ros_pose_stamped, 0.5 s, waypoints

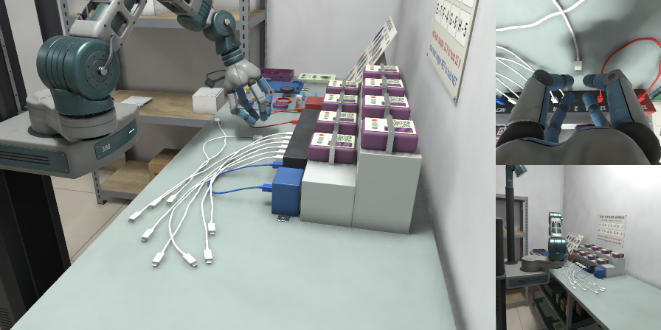R 445 322 873, 42 0 -91, 65 70 30, 30, tips 0 -24 157, 25 0 157, 0 25 158, -24 0 158. Base. Camera 743 -795 1276, -26 86 -44, 96 28 -1
pose: {position: {x: 0.4451, y: 0.3222, z: 0.8729}, orientation: {x: 0.376, y: 0.901, z: 0.082, w: 0.197}}
gripper: {position: 0.0297}
thumb: {thumb_x: 0.0000, thumb_y: -0.0242, thumb_z: 0.1575}
index: {index_x: 0.0246, index_y: 0.0000, index_z: 0.1575}
middle: {middle_x: 0.0000, middle_y: 0.0245, middle_z: 0.1576}
ring: {ring_x: -0.0240, ring_y: 0.0000, ring_z: 0.1578}
base: {forward: 0.0000, left: 0.0000, turn_left: 0.000}

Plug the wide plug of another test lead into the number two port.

pose: {position: {x: 0.4447, y: 0.3227, z: 0.8284}, orientation: {x: 0.354, y: 0.908, z: 0.039, w: 0.220}}
index: {index_x: 0.0247, index_y: 0.0000, index_z: 0.1575}
middle: {middle_x: 0.0000, middle_y: 0.0247, middle_z: 0.1576}
ring: {ring_x: -0.0239, ring_y: 0.0000, ring_z: 0.1578}
base: {forward: 0.0001, left: 0.0000, turn_left: -0.001}
